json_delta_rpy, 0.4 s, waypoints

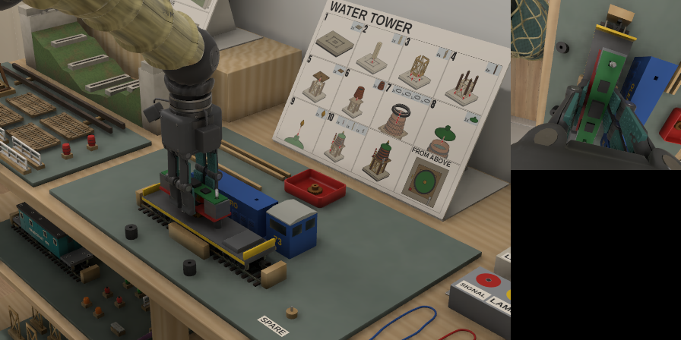R 686 132 81, -1 0 -100, 93 37 -1, 33. Camera 393 -1005 734, 29 84 -46, 94 -33 -1

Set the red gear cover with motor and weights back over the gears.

{"arm": {"position": {"x": -0.6, "y": -0.1, "z": -7.0}, "grip": 0.01}}
